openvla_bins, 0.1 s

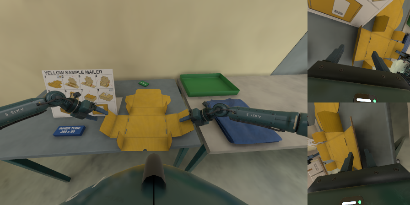R 181 114 612, -62 38 68, 77 47 44, 34. L -300 75 576, 52 43 74, 84 -40 -36, 84. Base. Head 0 43. Camera 543, 0 -73 -68

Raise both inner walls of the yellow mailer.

128 128 128 128 128 128 79 134 136 136 127 127 129 187 128 128 128 128 128
